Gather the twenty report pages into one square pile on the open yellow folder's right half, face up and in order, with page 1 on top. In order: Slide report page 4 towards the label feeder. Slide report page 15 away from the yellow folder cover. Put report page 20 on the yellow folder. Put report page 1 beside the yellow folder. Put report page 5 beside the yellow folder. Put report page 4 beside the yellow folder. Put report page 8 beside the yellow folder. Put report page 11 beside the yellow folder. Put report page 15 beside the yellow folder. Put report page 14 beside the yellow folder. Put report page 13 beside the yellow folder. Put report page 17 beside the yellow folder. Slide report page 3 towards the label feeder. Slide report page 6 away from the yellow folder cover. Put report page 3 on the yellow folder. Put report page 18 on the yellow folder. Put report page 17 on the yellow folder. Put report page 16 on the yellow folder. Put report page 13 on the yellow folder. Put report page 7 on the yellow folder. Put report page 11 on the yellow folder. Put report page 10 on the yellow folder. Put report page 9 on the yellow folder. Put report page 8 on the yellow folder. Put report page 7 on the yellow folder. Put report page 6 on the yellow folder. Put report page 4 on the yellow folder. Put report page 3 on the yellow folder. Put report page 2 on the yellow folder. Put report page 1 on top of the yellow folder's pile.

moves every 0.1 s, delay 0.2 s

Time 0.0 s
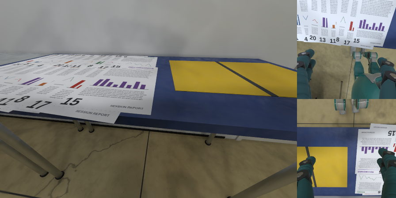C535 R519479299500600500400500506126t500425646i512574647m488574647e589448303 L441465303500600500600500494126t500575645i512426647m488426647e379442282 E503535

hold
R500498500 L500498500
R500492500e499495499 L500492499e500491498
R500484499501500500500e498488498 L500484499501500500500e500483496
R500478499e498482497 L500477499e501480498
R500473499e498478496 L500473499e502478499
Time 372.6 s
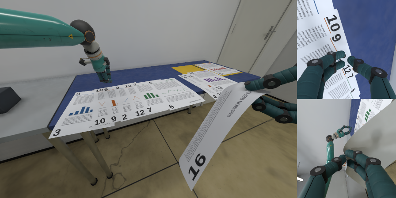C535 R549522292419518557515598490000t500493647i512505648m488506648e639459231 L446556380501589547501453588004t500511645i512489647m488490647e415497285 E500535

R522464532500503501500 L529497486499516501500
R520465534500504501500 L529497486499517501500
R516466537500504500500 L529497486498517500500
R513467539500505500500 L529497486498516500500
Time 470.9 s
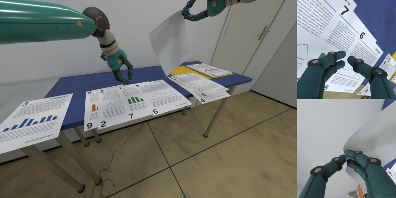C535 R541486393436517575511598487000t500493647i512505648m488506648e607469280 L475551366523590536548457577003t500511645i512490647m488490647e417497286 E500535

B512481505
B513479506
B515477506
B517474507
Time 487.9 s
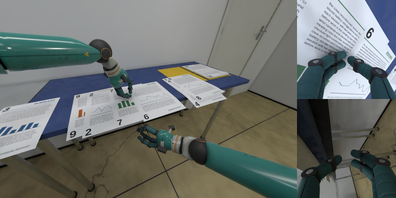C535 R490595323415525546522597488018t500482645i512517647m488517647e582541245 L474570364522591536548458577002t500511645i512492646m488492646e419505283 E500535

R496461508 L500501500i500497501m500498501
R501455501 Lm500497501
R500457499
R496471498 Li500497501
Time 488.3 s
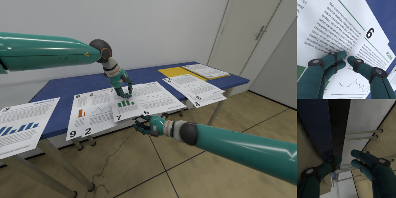C535 R485583330415526546523597488017t500483645i512517647m488517647e580536255 L474570364522591536548458577002t500511645i512492646m488492646e419505283 E500535

R492487495 Lm500497501
R486497491 Li500496501
R483500490 Li500496502
R484501490
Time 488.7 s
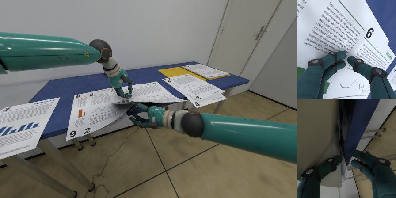C535 R483573328415526546523596487018t500482645i512517647m488517647e588530259 L474570364522591536548458577002t500511645i512492646m488491646e419505283 E500535

R487501492 Li500496502
R492501495 Lm500496502
hold
Li500495502
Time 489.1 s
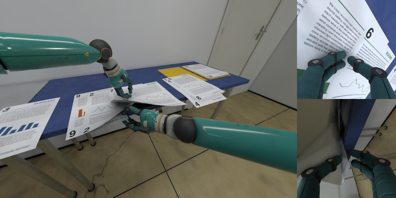C535 R476573324415526546523597488018t500482645i512517647m488517647e585532258 L474570364522591536548458577002t500511645i512491646m488491646e419505283 E500535

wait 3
R500500501
R500499502
Li500495502
hold
hold
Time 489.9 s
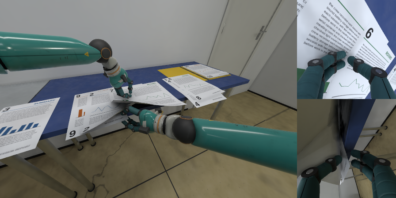C535 R476573324415526546523597488018t500482645i512517647m488517647e584532258 L474570365522590536548457577003t500511645i512491646m488491647e419505283 E500535

Rt500504500i500496500m500496500
Ri500495500m500495500
Rt500504500i500495500
Rt500504500i500495500m500495500
Rt500504500i500495500m500495500
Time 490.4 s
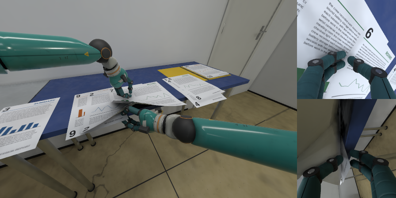C535 R476573324415526546523597488011t500486645i512514647m488514647e584532258 L474570365522590536548457577003t500511645i512491647m488490647e419505283 E500535

Rt500504500i500495500m500495500 Li500495502
Rt500504500i500495500m500495500
Rt500504500i500495500m500495500
R501499498t500504500i500495500m500495500
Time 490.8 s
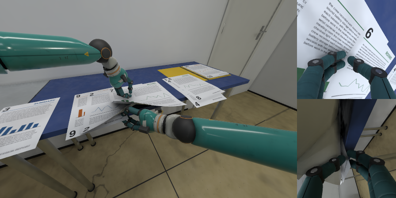C535 R476573324415526546523597488001t500490645i512508647m488508647e584532258 L474570365522590536548457577003t500511645i512491647m488490647e419505283 E500535

R506492487t500505500i500494500m500494500
R512485474t500506499m500494499
R517482464501500501500t500503498i500496498m500496498
R520482458501500502500t500506497i500494497m500494497
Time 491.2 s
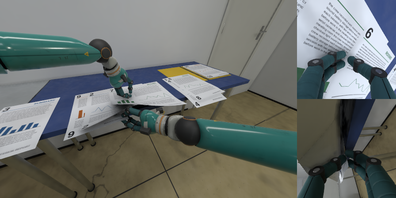C535 R478571320415526546523597488000t500491647i512505648m488506648e587532257 L474570364523590536548457577003t500511645i512491647m488490647e419505283 E500535

R520483455501500502500t500507497
R520485454501499502500
R520486454501499502500
R520486454501500502500
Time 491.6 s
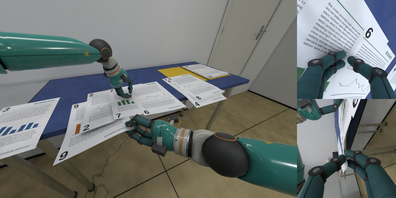C535 R487563301415524546521597489000t500491646i512505648m488505648e602531246 L474570365522590536548457577003t500511645i512491647m488490647e419505283 E500535

R518489452501500502500e520502449 Lm500497501
R517491451501499503500e517501444
R517492451
R517493453501500502500
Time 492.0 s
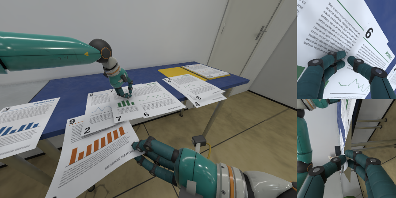C535 R496557280414521547518598490000t500491646i512505648m488505648e613530228 L474570365522590536548457577003t500511645i512491647m488490647e419505283 E500535

R520493459501500502500
R524491467
R532487486501500501500
R538483505501501501500
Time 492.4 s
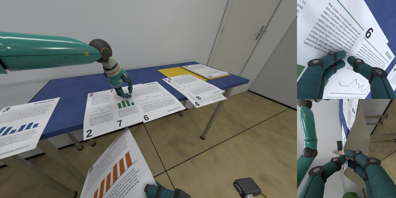C535 R505554261414518547516598491000t500491646i512505648m488505648e619526203 L474570365522590536548457577003t500511645i512491647m488490647e419505283 E500535

R541480517500502501500
R541478522
R538475525500502500500 Li500495501
R536473528 L499502500
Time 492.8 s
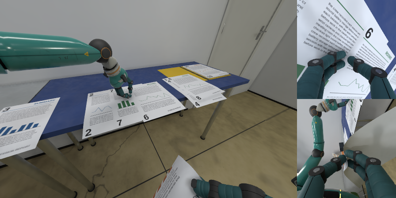C535 R522546264414518548515598491000t500492646i512505648m488505648e628514193 L474570365522590536548457577003t500511645i512490647m488490647e419505283 E500535

R534472529501502501500 L499497500
R533471529501502501500 L499489499m500498501
R530470530500503501500 L500476500
R528468531500504500500 L501466501i500503499m500502499
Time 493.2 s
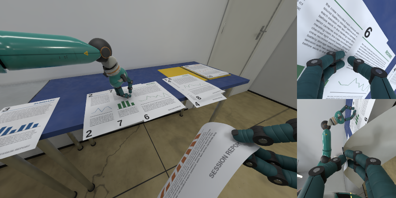C535 R538534276415517550515598491000t500492646i512505648m488505648e636500195 L474569364522591536548458577006t500511645i512487647m488489647e419504283 E500535

R525465531501504500500 L503464503i500504499
R522463530501504501500e507473513 L505467504i500504499
R521464530500505501500e506474512 L504481503
R521464532500505500500e504476513 L501494501
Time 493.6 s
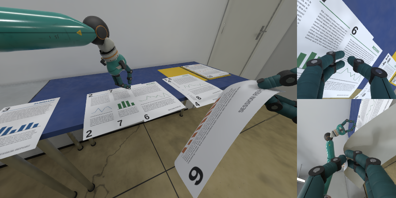C535 R550519289418518554515598491000t500492646i512505648m488505648e640488199 L475555365522590536547457577004t500511645i512489647m488490647e416499284 E500535

R518465534500504500500e503477517 L500500500500501500500
R514466537501504501500e502478523
R510468540501505501500e500479527
R509469542500505500500e499481529 Le499501500
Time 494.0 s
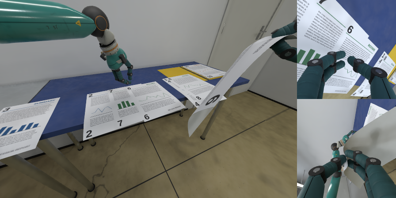C535 R559503304421518559514598489000t500492646i512505648m488505648e642476206 L475551366523590536548457577004t500511645i512490647m488490647e417496286 E500535

R507469542500504500500
R506473542501504500500
R501482538501504500500e495498529
R495490534500503500500e495505529
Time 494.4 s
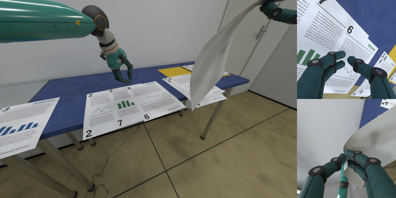C535 R562489322425518564513598489000t500492646i512505648m488505648e642466219 L475551366523591536548457577004t500511645i512490647m488490647e416496286 E500535

R492494533500503501500e494507530
R489496539500503501500e491508536
R485498544500503500500
R482498548501503500500
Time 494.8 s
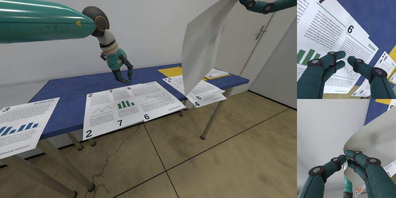C535 R560486338428517567512598488000t500492646i512505648m488505648e639467232 L475551366523591536548458577004t500511645i512490647m488490647e416496286 E500535

R482500549501503500500
R482500549500503500500
R483499549500504500500
R483500549500504500500
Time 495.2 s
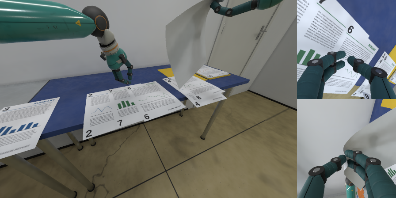C535 R552485360430517569512599488000t500492646i512505648m488505648e632469252 L475551366523591536548458577004t500511645i512490647m488490647e416496286 E500535

R482500549500503500500
R482500550500503500500
R483501548500504500500
R489501530
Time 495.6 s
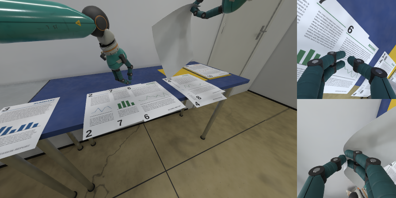C535 R544485382433517572512599487000t500492646i512505648m488505648e619471270 L475551366522591536548458577004t500511645i512490647m488490647e416496286 E500535

R497501510
R502500501
hold
hold
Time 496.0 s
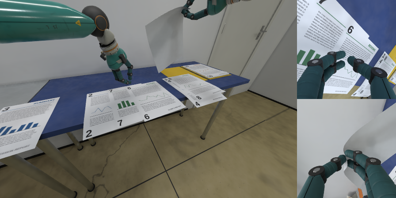C535 R540485393435517574512598487000t500492646i512505648m488505648e607473280 L475551366523591536548458577004t500511645i512490647m488490647e416496286 E500535

hold
hold
hold
hold
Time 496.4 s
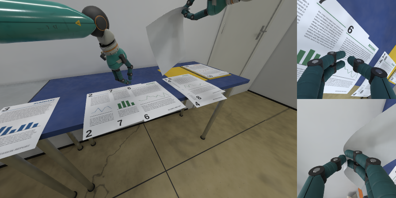C535 R540485392435517574511598487000t500492646i512505648m488505648e607472280 L475551366523591536548458577004t500511645i512490647m488490647e416496286 E500535

B501499500
B503496501
B504493503
B506490504
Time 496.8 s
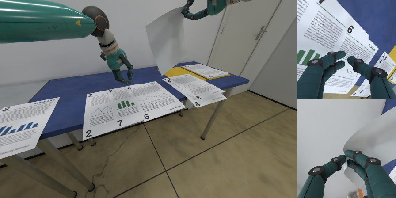C535 R540485392435517574511599487000t500492646i512505648m488505648e607473280 L475551366523591536548457577004t500511645i512490647m488490647e416496286 E500535

B508487504
B510484505
B512481506
B514478507
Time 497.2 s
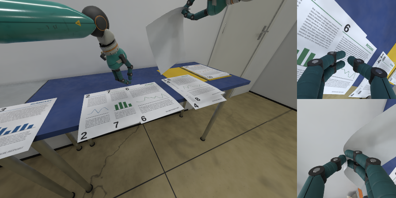C535 R540485392435517574511599487000t500492646i512505648m488505648e607473279 L475551366523591536548457577004t500511645i512490647m488490647e416496285 E500535

B515476507
B516474508
B518472509
B519470510
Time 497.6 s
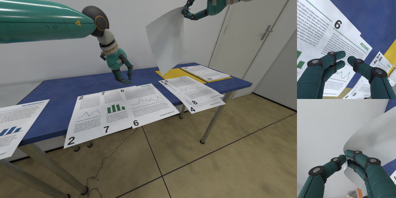C535 R540485392435517574511599487000t500492646i512505648m488505648e606473279 L475551366523591536548458577004t500511645i512490647m488490647e415496285 E500535

B520468510
B521467511
B522466511
B523464512
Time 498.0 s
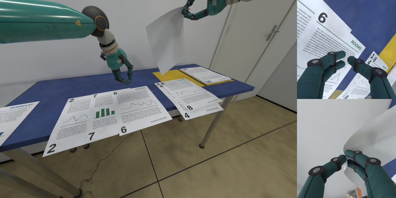C535 R540485392435517574511599487000t500492646i512505648m488505648e606473278 L475551366523591536548458577004t500511645i512490647m488490647e415496285 E500535

B524463512
B524463512
B525462512
B525462512
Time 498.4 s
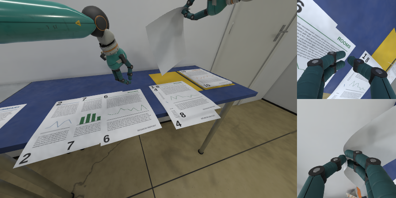C535 R540485392435517574511599487000t500492646i512505648m488505648e606472278 L475551366523591536548458577004t500511645i512490647m488490647e414496285 E500535

B524461513
B524462513
B524462512
B524463512
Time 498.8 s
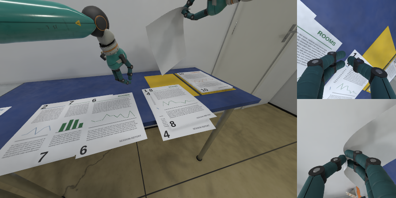C535 R540485392435517574511598487000t500492646i512505648m488505648e606472278 L475551366523591536548458577004t500511645i512490647m488490647e414496285 E500535

B523464512
B522465511
B522466511
B521467511
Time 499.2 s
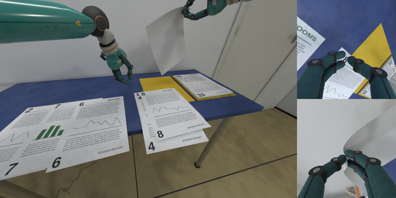C535 R540485392435517574511598487000t500492646i512505648m488505648e606472278 L475551366523591536548458577004t500511645i512490647m488490647e415496285 E500535

B519469510
B518471509
B517473508
B516476508
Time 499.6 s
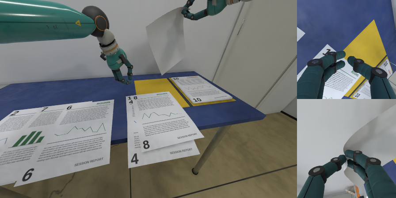C535 R540485392435517574511598487000t500492646i512505648m488505648e606472278 L475551366523591536548458577004t500511645i512490647m488490647e415496285 E500535

B514478507
B512480506
B511483506
B509486505
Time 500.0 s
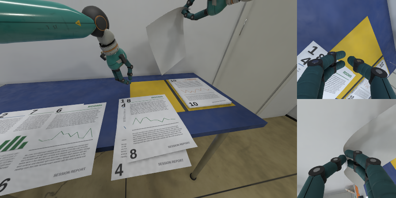C535 R540485392435517574511598487000t500492646i512505648m488505648e606472279 L475551366523591536548458577004t500511645i512490647m488490647e415496285 E500535

B507489504
B505491503
B504494501
hold
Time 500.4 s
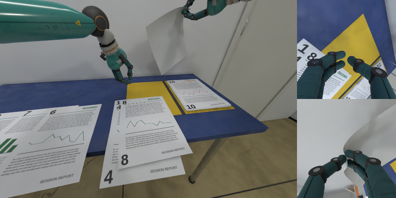C535 R540485392435517574511599487000t500492646i512505648m488505648e607473279 L475551366523591536548458577004t500511645i512490647m488490647e416496285 E500535

hold
hold
hold
hold
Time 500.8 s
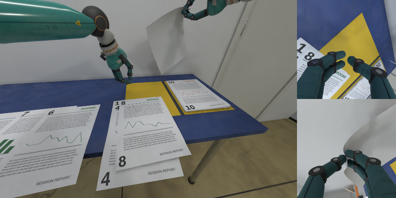C535 R540485392435517574511599487000t500492646i512505648m488505648e608473280 L475551366523591536548458577004t500511645i512490647m488490647e416496286 E500535

hold
hold
hold
hold
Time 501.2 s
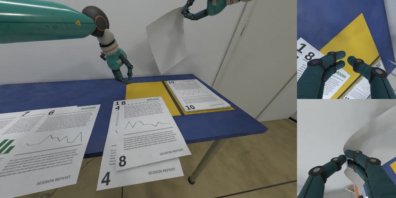C535 R540485392435517574511599487000t500492646i512505648m488505648e607473280 L475551366523591536548458577004t500511645i512490647m488490647e416496286 E500535

hold
hold
hold
hold
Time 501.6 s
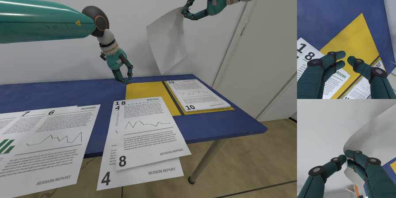C535 R540485392435517574511599487000t500492646i512505648m488505648e607473280 L475551366523591536548458577004t500511645i512490647m488490647e416496286 E500535

hold
hold
hold
hold
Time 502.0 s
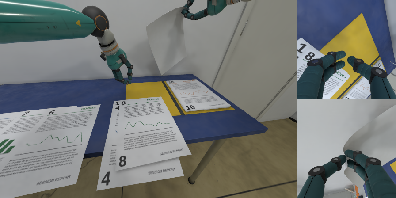C535 R540485392435517574511599487000t500492646i512505648m488505648e607473280 L475551366523591536548458577004t500511645i512490647m488490647e416496286 E500535

hold
R499503499
R499507497500499500500
R502515494
R507522491499499499500
R515528484498500498500
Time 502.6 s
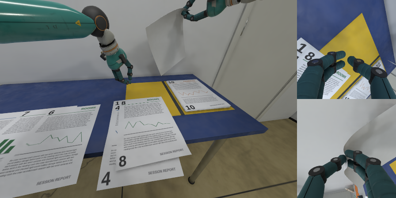C535 R540487392435517574512599487000t500492646i512505648m488505648e608474280 L475551366523591536548458577004t500511645i512490647m488490647e416496286 E500535

R520531477496500497500
R525532473495500495500
R527532471494499495500
R527532470494499495500
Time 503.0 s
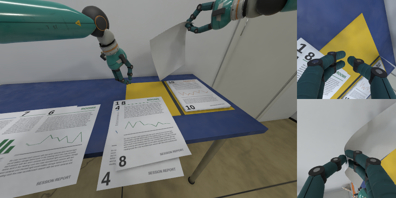C535 R546498385435522573514598484000t500492646i512505648m488505648e614478274 L475551366523591536548458577004t500511645i512490647m488490647e416496286 E500535

R527531471494500495500
R528531471494500495500
R527532471494500495500
R526534472494499494500
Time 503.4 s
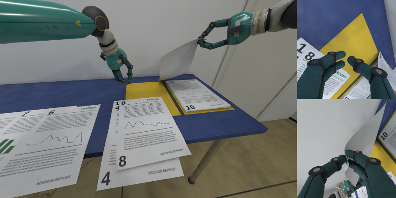C535 R558513372437533571522594475000t500492646i512505648m488505648e624478263 L475551366523591536548458577004t500511645i512490647m488490647e416496286 E500535

R525535474494499494500
R525537476494500495500
R523539477494500495500
R521541480493500494500
